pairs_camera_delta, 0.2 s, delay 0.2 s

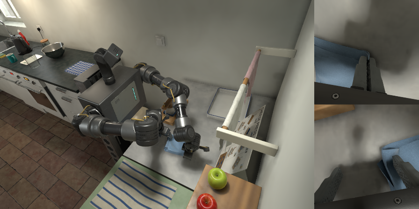R 50 203 1268, 31 48 82, 85 26 -47, 90. L 186 303 1140, 2 56 83, -40 76 -51, 3. Base. Camera 1026, -14 -74 -66

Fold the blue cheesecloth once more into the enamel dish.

R: position x=-10 y=-15 z=-14 rotation rx=-0.1 ry=+3.0 rz=+2.8 | L: position x=+0 y=+0 z=+0 rotation rx=+0.1 ry=+0.0 rz=+0.0 grip=-3
